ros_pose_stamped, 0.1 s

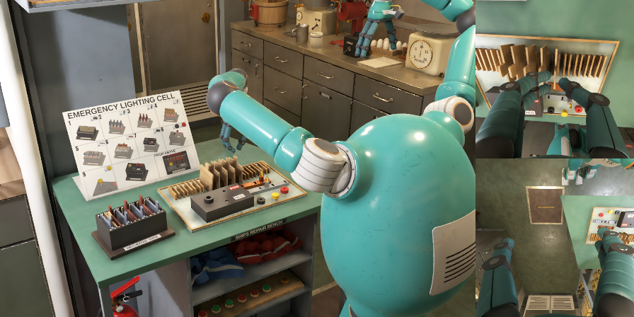R 328 -271 457, 0 0 -100, 0 100 0, 126, tips 0 -75 146, 12 74 147, -12 74 147. L 561 117 132, -1 5 -100, -8 -100 -5, 11, tips 0 15 146, 12 -14 146, -12 -14 146. Base. Camera -717 938 843, 75 -49 -45, -55 -83 -1
right_pose: {position: {x: 0.3285, y: -0.2708, z: 0.4570}, orientation: {x: 0.000, y: -1.000, z: 0.000, w: 0.001}}
right_gripper: {position: 0.1261}
right_thumb: {thumb_x: 0.0000, thumb_y: -0.0749, thumb_z: 0.1456}
right_index: {index_x: 0.0115, index_y: 0.0736, index_z: 0.1467}
right_middle: {middle_x: -0.0115, middle_y: 0.0736, middle_z: 0.1467}
left_pose: {position: {x: 0.5613, y: 0.1171, z: 0.1315}, orientation: {x: -0.999, y: 0.038, z: 0.005, w: 0.024}}
left_gripper: {position: 0.0115}
left_thumb: {thumb_x: 0.0000, thumb_y: 0.0148, thumb_z: 0.1457}
left_index: {index_x: 0.0115, index_y: -0.0139, index_z: 0.1463}
left_middle: {middle_x: -0.0115, middle_y: -0.0136, middle_z: 0.1465}
base: {forward: 0.0000, left: 0.0000, turn_left: 0.000}

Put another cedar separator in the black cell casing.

right_pose: {position: {x: 0.3285, y: -0.2706, z: 0.4570}, orientation: {x: 0.000, y: -1.000, z: -0.001, w: 0.001}}
left_pose: {position: {x: 0.5613, y: 0.1171, z: 0.1275}, orientation: {x: -0.999, y: 0.038, z: 0.004, w: 0.023}}
left_gripper: {position: 0.0118}
left_index: {index_x: 0.0115, index_y: -0.0141, index_z: 0.1461}
left_middle: {middle_x: -0.0115, middle_y: -0.0139, middle_z: 0.1466}
